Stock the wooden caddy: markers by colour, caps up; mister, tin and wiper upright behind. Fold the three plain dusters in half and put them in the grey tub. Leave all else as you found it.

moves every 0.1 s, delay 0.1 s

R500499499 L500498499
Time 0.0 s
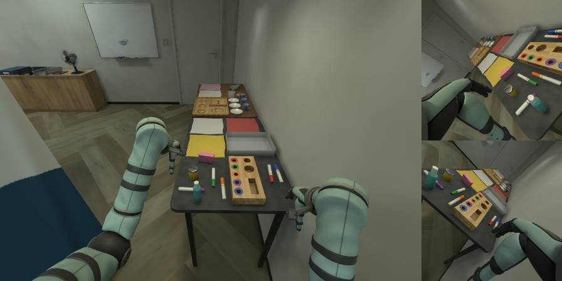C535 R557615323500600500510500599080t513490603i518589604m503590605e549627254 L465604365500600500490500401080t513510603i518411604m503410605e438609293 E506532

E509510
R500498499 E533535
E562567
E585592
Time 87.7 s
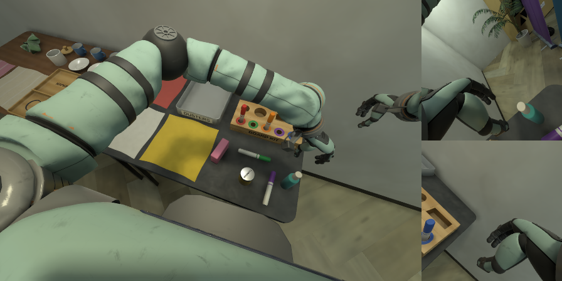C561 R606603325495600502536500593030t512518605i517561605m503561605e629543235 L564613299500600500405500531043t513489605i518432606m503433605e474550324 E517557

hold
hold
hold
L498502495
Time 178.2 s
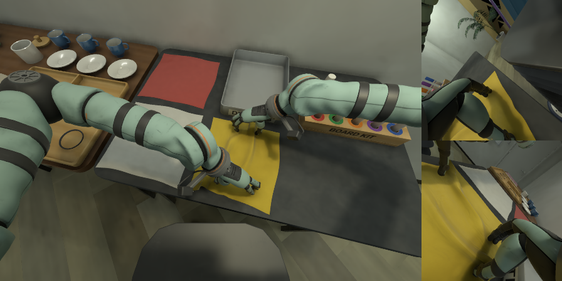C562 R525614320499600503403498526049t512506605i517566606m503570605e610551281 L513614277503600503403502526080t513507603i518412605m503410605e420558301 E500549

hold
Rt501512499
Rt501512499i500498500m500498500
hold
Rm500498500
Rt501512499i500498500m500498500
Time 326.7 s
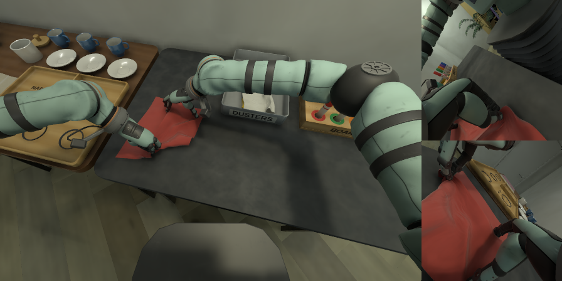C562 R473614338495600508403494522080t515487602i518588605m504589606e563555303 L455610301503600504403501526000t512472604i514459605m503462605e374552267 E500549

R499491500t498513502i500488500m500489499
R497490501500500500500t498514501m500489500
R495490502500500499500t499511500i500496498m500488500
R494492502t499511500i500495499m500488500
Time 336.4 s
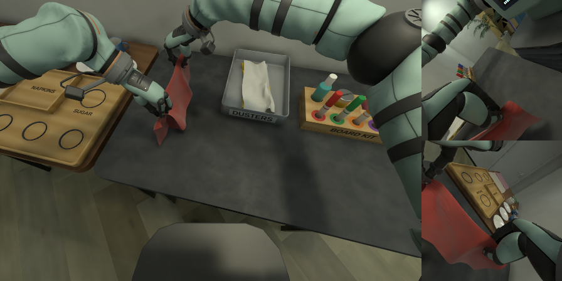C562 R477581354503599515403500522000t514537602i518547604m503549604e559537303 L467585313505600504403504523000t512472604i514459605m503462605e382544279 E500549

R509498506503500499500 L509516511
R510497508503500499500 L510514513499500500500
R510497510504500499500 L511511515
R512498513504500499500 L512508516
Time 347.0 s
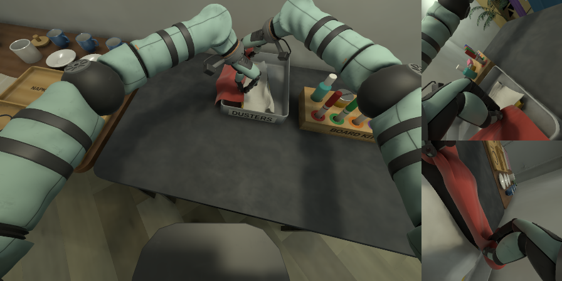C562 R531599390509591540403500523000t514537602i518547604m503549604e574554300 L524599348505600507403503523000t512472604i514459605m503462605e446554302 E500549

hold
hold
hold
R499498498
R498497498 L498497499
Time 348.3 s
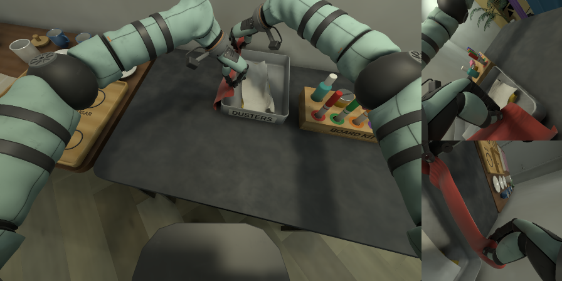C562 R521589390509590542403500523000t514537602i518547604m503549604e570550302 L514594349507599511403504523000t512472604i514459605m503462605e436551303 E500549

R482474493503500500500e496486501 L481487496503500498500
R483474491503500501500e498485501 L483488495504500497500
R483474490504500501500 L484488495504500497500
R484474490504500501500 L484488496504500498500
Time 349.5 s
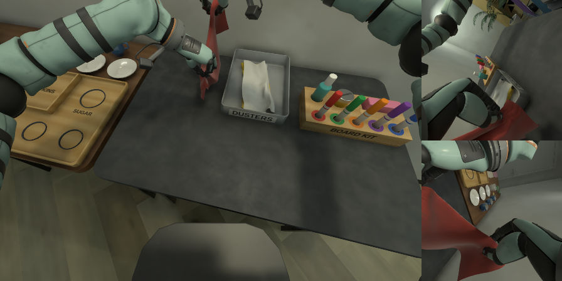C562 R499558377506583556403492523000t514537602i518547604m503549604e573532301 L493582345518594528403512523000t512472604i514459605m503462605e407550296 E500549

R490482482503500501500e502487497 L492497494503500499500
R492485485 L493498495502500499500
R495487488501499501500 L495498496502499498500
R497491491501500501500 L496499498
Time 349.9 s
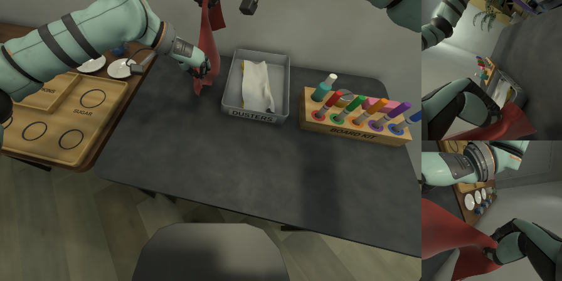C562 R495551371506581558403490523000t514537602i518547604m503549604e575526299 L490581343520592533404513523000t512472604i514459605m503462605e401551294 E500549

hold
hold
R500498499
hold
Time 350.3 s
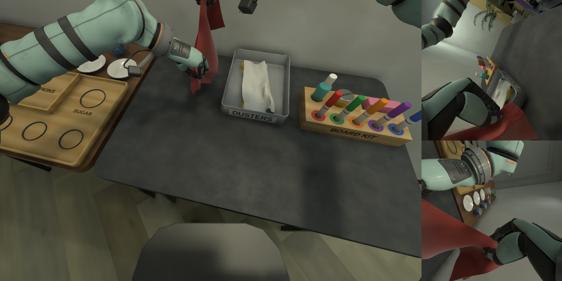C562 R495550369505581559403489523000t514537602i518547604m503549604e575524299 L489581343521592533404514522000t512472604i514459605m503462605e400552293 E500549

hold
hold
R501498499 L502499498
hold
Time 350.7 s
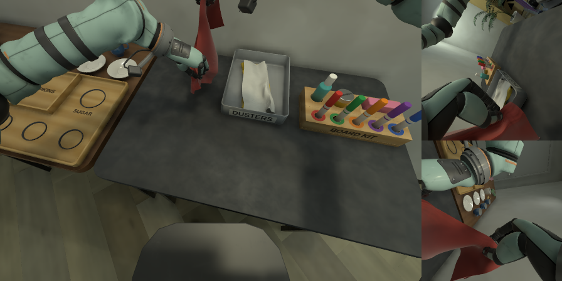C562 R494549369505581559403489523000t514537602i518547604m503549604e575524299 L489581343521592533404514522000t512472604i514459605m503462605e400552293 E500549

hold
hold
hold
hold
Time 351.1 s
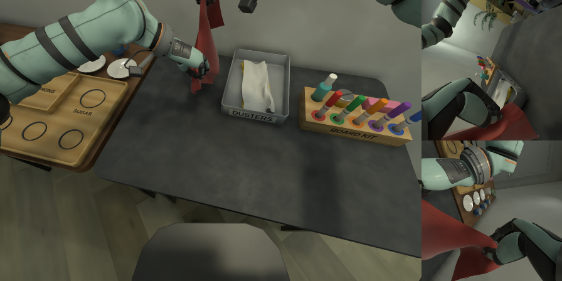C562 R495549369505581559403489523000t514537602i518547604m503549604e575524299 L489581343521592533404514522000t512472604i514459605m503462605e400552293 E500549

hold
hold
hold
hold
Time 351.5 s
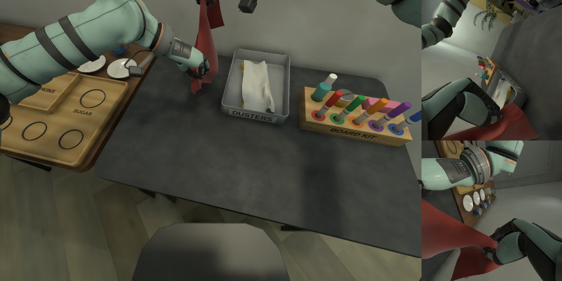C562 R495549369505581559403489523000t514537602i518547604m503549604e575524299 L489581343521592533404514522000t512472604i514459605m503462605e400552293 E500549

hold
hold
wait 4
L501500501502500500500e501499501
L502502503505500500500
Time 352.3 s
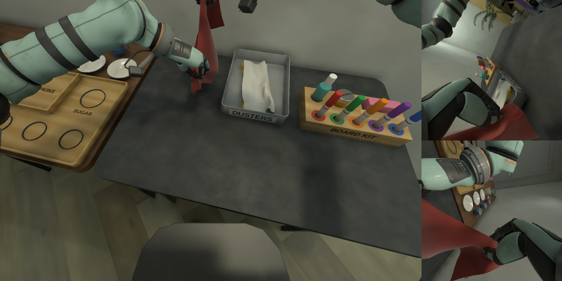C562 R495549369505581559403489523000t514537602i518547604m503549604e575524299 L489581343521592533404514522000t512472604i514459605m503462605e400552293 E500549

L502505505508499500500
L502506507510499500500
L502507508511499499500
L503507509511498498500
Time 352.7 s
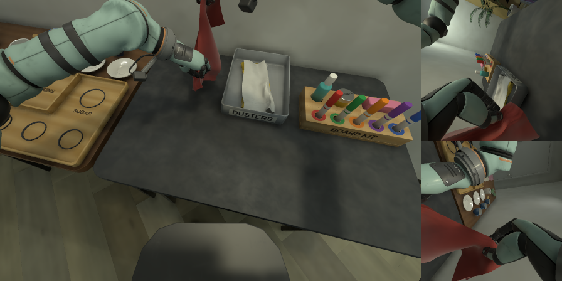C562 R495549369505581559403489523000t514537602i518547604m503549604e575524299 L490583346521588543403511523000t512472604i514459605m503462605e400553293 E500549

L503507509511498498500
L503506509511499498500
L503506510511499498500
L503505510511499498500
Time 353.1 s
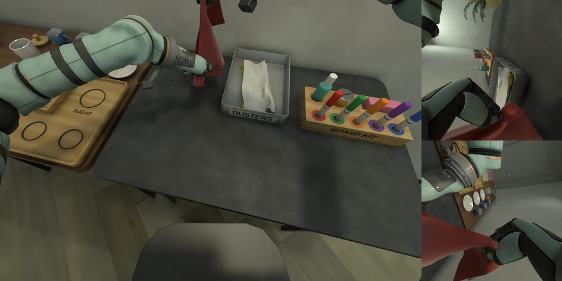C562 R495549369505581559403489523000t514537602i518547604m503549604e575524299 L491586350522580556403511523000t512472604i514459605m503462605e400558292 E500549

L503504508510499498500
L502504506509499498500
L502502505507499498500
L502501504506499498500
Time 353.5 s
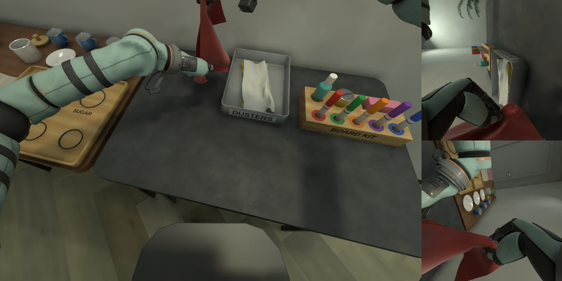C562 R495549369505581559403489523000t514537602i518547604m503549604e575524299 L493589355524569569403510523000t512472604i514459605m503462605e400563291 E500549

hold
hold
L500499499
hold
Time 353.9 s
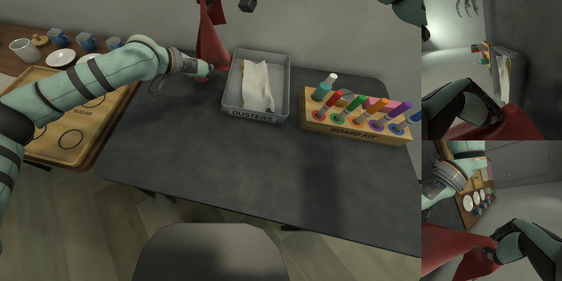C562 R495549369505581559403489523000t514537602i518547604m503549604e575524299 L493589357524564573403511523000t512472604i514459605m503462605e401565290 E500549

hold
L501499498
hold
hold
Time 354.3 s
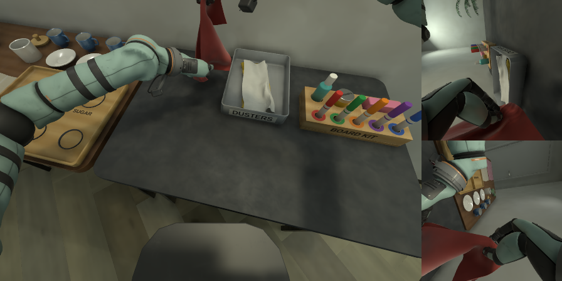C562 R495549369505581559403489523000t514537602i518547604m503549604e575524299 L493589357524564573403511523000t512472604i514459605m503462605e401565290 E500549

hold
hold
hold
hold
L500497498502499500500t502487496i502508497m501500499
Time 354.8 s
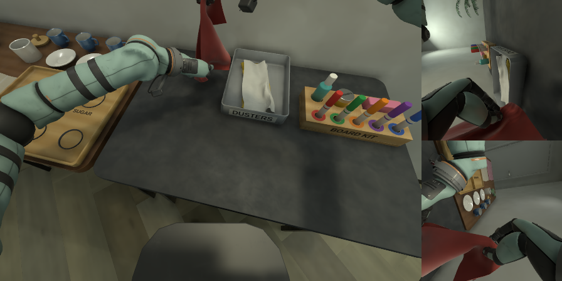C562 R495549369505581559403489523000t514537602i518547604m503549604e575524299 L493589357524564573403511523000t512472604i514459605m503462605e401565290 E500549

R500496498501500500500 L499496498503499499500t501505501i503491502m499482503
R499494498 L498495497504500499500t500526502i503466503m499464503
R499494499 L499494497504500499500t500533500i502462501m500463501
R499493499501500500500 L499494497504499499500t500528499
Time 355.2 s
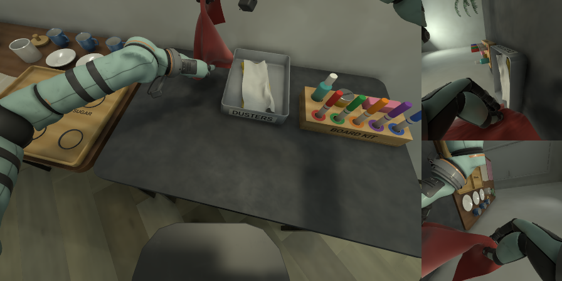C562 R494548369505580560403489523000t514537602i518547604m503549604e575524298 L492588357524561575403510523016t513477606i517450607m502446608e399566289 E500549

R499493499 L498494497504499499500i500483497m501484497
R498493499501500499500 L498494497505500499500m501492498
R498493499502500499500 L499494497505500499500
R499493498 L499494497504500499500
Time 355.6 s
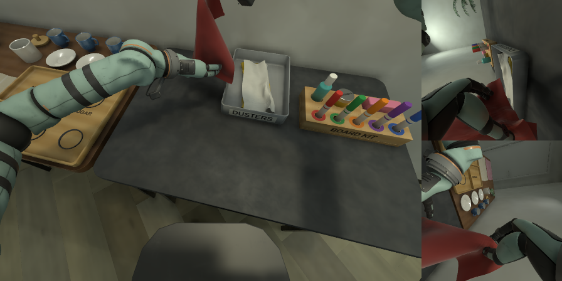C562 R493546369505579560403490522000t514537602i518547604m503549604e574523299 L491586356525556579403510523073t513504605i518418606m503418606e398567288 E500549

R499493498501500500500 L499495497504499499500
R499493499501500500500 L499495497505499499500
R499493499501500500500 L499494497505500499500
R499493499502500500500 L498495497504500499500
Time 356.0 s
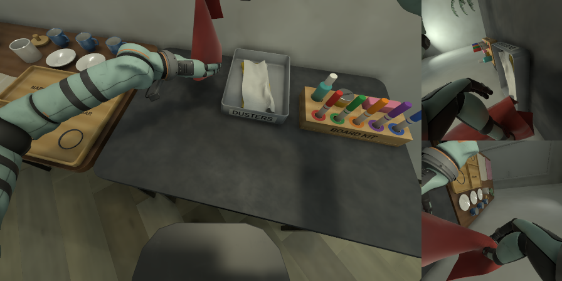C562 R493544369506578562403490522000t514537602i518547604m503549604e573522298 L491584356525550583403510522076t513505605i518416606m504417605e397569286 E500549

R499493499 L498495498504499499500
R499493498 L499494498504499499500
R499493498501501500500 L500494497504500499500
R499494499 L499494497505500499500
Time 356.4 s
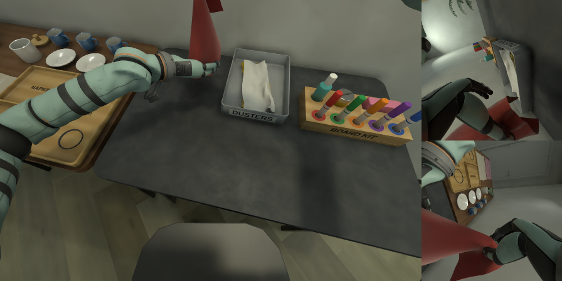C562 R492541370506577563403489522000t514537602i518547604m503549604e573521298 L490582355525545586403510522076t513505605i518416606m504417605e396571285 E500549

R499495499501500499500 L498495497505499499500
R499496499 L499496497
L500496498503500500500
hold
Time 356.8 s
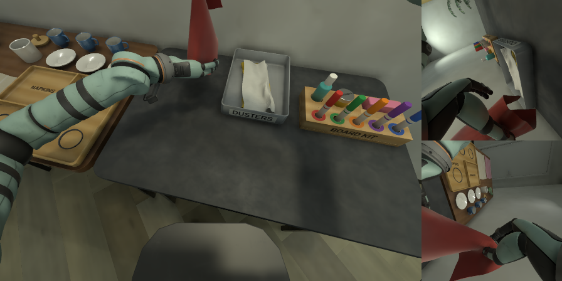C562 R492539370507576564403490523000t514537602i518547604m503549604e572520298 L489581354525539589403511522076t513505605i518416606m504417605e395574283 E500549

R501498498
hold
hold
hold
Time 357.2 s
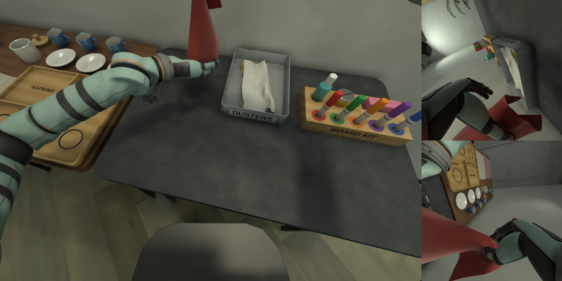C562 R492539370507576564403490523000t514537602i518547604m503549604e572520298 L489580354525538589403510523076t513505605i518416606m504417605e395574283 E500549

hold
hold
hold
hold
